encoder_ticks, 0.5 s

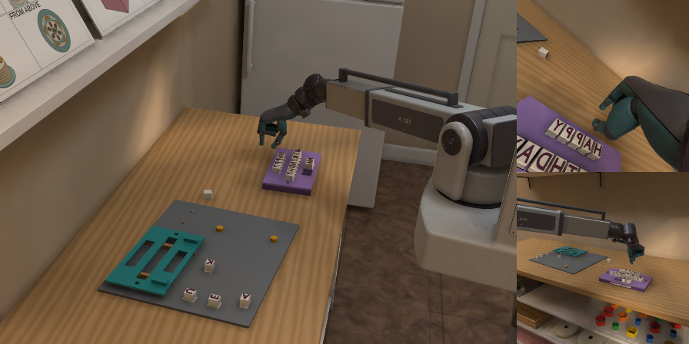R joints 41 79 176 41 -58 -67, 663 -378 892, 11 5 -99, 98 18 12, 7, tips 15 30 122, 15 66 123, 6 37 87, -8 32 79, -18 32 70. Torso joints 699. Base. Camera 37 1384 1753, 31 -83 -46, -93 -37 5
2515,2951,176,2516,1394,1283,7,15,30,122,15,66,123,6,37,87,-8,32,79,-18,32,70,699,0,0,2048

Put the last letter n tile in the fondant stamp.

2440,2956,211,2554,1241,1373,18,15,22,122,15,73,123,6,36,87,-8,31,78,-18,33,71,699,0,0,2048
